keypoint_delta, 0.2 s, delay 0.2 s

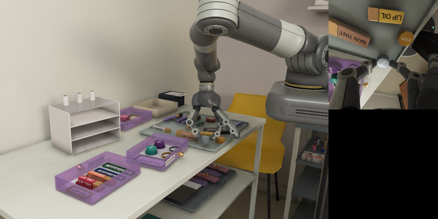R 167 407 1117, 0 98 -18, 97 -5 -24, 33, tips 0 -30 175, 30 119 162, 0 27 177, -30 119 162. Base. Camera 460, 0 26 96, 100 -1 0

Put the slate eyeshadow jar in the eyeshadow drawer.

R412466478550502488522495518t500508498i500487508m500489497r500487509 B500500500
